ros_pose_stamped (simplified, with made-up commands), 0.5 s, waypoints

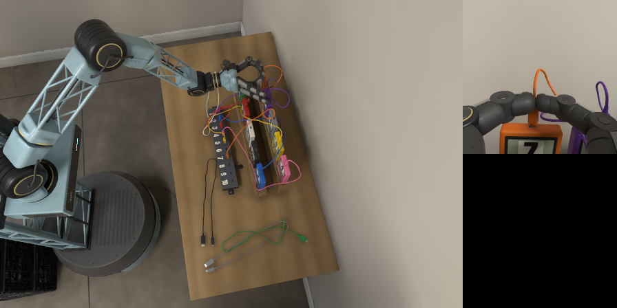R 909 403 268, 99 6 14, 5 -100 5, 0, tips 0 -17 158, 30 125 156, 0 3 161, -30 121 160. Base. Camera 737 -374 1420, 2 35 -94, 100 -6 0
pose: {position: {x: 0.9090, y: 0.4032, z: 0.2684}, orientation: {x: -0.654, y: -0.035, z: -0.755, w: 0.003}}
gripper: {position: 0.0000}
thumb: {thumb_x: 0.0000, thumb_y: -0.0175, thumb_z: 0.1583}
index: {index_x: 0.0303, index_y: 0.1249, index_z: 0.1563}
middle: {middle_x: 0.0000, middle_y: 0.0032, middle_z: 0.1607}
ring: {ring_x: -0.0303, ring_y: 0.1210, ring_z: 0.1604}
base: {forward: 0.0000, left: 0.0000, turn_left: 0.000}

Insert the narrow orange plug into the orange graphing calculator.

pose: {position: {x: 0.9076, y: 0.4024, z: 0.2466}, orientation: {x: -0.657, y: -0.031, z: -0.754, w: -0.010}}
thumb: {thumb_x: 0.0000, thumb_y: -0.0155, thumb_z: 0.1573}
middle: {middle_x: 0.0000, middle_y: -0.0016, middle_z: 0.1578}
ring: {ring_x: -0.0303, ring_y: 0.1249, ring_z: 0.1566}
